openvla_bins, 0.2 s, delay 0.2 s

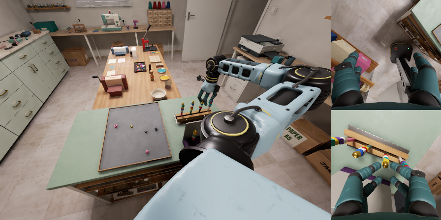R 235 -54 691, 2 72 70, 81 -42 41, 18, tips 19 -18 131, 19 17 131, -19 17 131, -19 -17 131. L -471 277 92, 0 70 72, 58 -58 57, 112, tips 19 66 131, 19 -66 131, -19 -66 131, -19 66 131. Base. Head -54 46. Camera 618, 0 -70 -72

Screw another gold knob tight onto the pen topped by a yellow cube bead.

129 126 130 128 97 96 42 128 128 128 128 128 128 128 128 128 128 128 128 128 128 128 128 128 128 255 128 128 128 128 128 128 128 128 128 128 128 128 128 128 128 128 128
